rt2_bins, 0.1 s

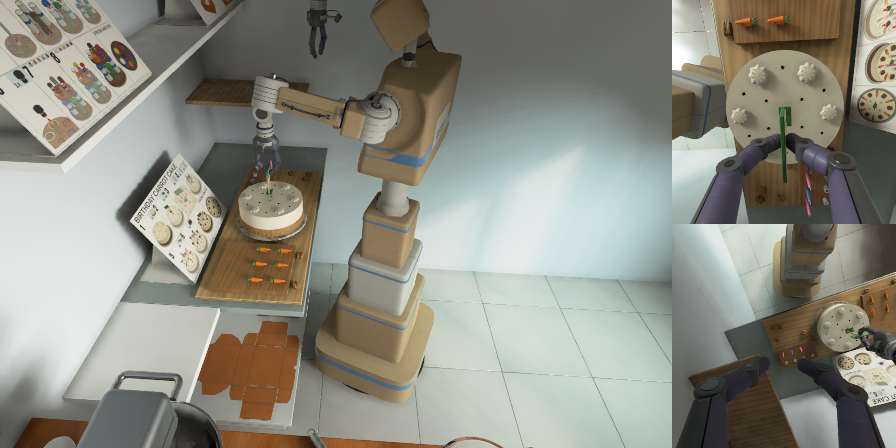R 386 -123 1428, 0 0 -100, 0 100 0, 29, tips 0 -23 146, 0 22 147. L 435 190 1082, 0 1 -100, 93 35 0, 0, tips 0 8 145, 0 -7 146. Base. Camera -315 1305 1893, 31 -72 -62, -91 -41 3

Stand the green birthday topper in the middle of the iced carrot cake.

0 128 128 128 128 128 128 196 128 128 128 128 128 128 128 128 127 128 128 128 254 128 128 128 128 128 128 128 128 128
